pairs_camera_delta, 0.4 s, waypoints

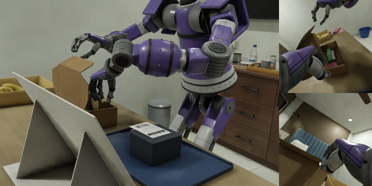R -249 -165 1218, -61 72 -33, -52 -68 -51, 26, tips 15 26 124, 21 67 125, 4 68 126, -13 68 122. L -127 18 1063, -4 90 43, 76 30 -58, 26, tips 15 -26 124, 21 -67 126, 4 -67 126, -12 -67 121. Base. Camera 417, 4 -97 -25

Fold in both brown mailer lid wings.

R: position x=-22 y=-16 z=+10 rotation rx=+6.7 ry=+2.1 rz=-16.4 grip=-1 thumb thumb_x=+0 thumb_y=+0 thumb_z=+0 index index_x=+0 index_y=-1 index_z=+0 | L: position x=+11 y=-7 z=-23 rotation rx=+11.4 ry=-12.2 rz=-4.7 grip=+1 thumb thumb_x=+0 thumb_y=+0 thumb_z=+0 index index_x=+0 index_y=+0 index_z=+0 middle middle_x=+0 middle_y=+0 middle_z=-1 ring ring_x=+0 ring_y=-1 ring_z=+0
